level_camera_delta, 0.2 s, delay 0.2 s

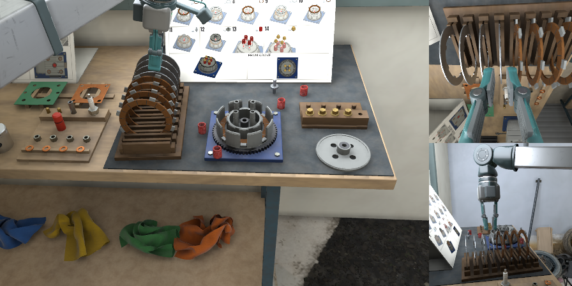R -150 437 767, -20 98 0, -2 0 -100, 15. Base. Camera 581, -3 66 75, 100 5 0

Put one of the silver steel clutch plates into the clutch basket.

R497517500 B500500500
